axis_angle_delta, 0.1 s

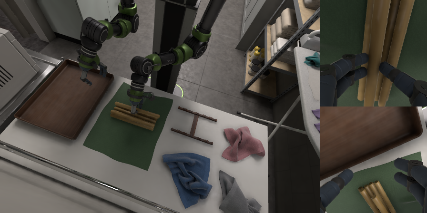R 482 -228 999, 0 0 -100, -94 35 0, 60, tips 0 -39 145, 12 38 147, -12 38 147. L 529 5 922, 9 2 -100, 99 6 9, 15, tips 0 16 145, 12 -15 146, -12 -16 146. Base. Camera 864 177 1628, -48 -8 -87, -32 94 9

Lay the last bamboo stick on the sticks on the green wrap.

right gripper: 6.0; thumb: 0.0 0.0 -0.1; index: 0.0 0.0 0.0; middle: 0.0 0.0 0.0
left position: 0.2 -0.9 -2.0; rotation: -0.18 0.06 -0.98 3.3; gripper: 0.0; thumb: 0.0 -1.0 -0.4; index: 0.0 0.8 -0.3; middle: 0.0 0.7 -0.3
base: 0.0 0.0 0.0
